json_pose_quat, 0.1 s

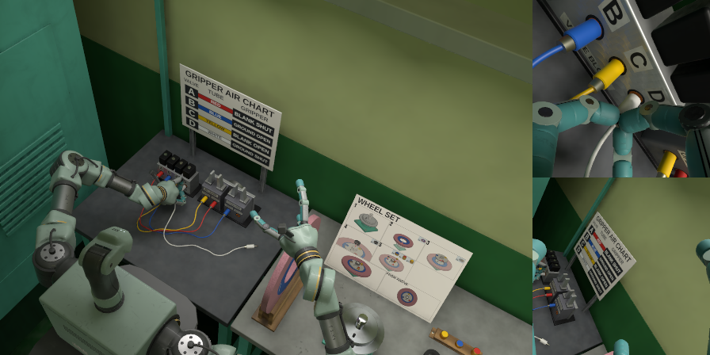R 431 -228 591, 66 75 -7, 75 -65 13, 142, tips 0 -82 147, 71 41 147, -71 41 147. L 642 289 52, 76 1 -65, 65 1 76, 4, tips 0 7 129, 11 -4 133, -11 -5 133. Base. Camera -306 -510 1637, 58 27 -77, 52 -85 9
{"right": {"position": [0.431, -0.228, 0.591], "rotation": [0.240, -0.644, -0.346, -0.638], "gripper": 0.142, "thumb": [0.000, -0.082, 0.147], "index": [0.071, 0.041, 0.147], "middle": [-0.071, 0.041, 0.147]}, "left": {"position": [0.642, 0.289, 0.052], "rotation": [0.295, 0.637, 0.646, 0.299], "gripper": 0.004, "thumb": [0.000, 0.007, 0.129], "index": [0.011, -0.004, 0.133], "middle": [-0.011, -0.005, 0.133]}, "base": [0.000, 0.000, 0.000]}

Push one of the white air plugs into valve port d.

{"right": {"position": [0.433, -0.228, 0.591], "rotation": [0.240, -0.645, -0.346, -0.637]}, "left": {"position": [0.655, 0.290, 0.055], "rotation": [0.298, 0.636, 0.645, 0.303], "gripper": 0.000, "thumb": [0.000, 0.006, 0.129], "index": [-0.001, 0.001, 0.125], "middle": [0.001, 0.001, 0.125]}}
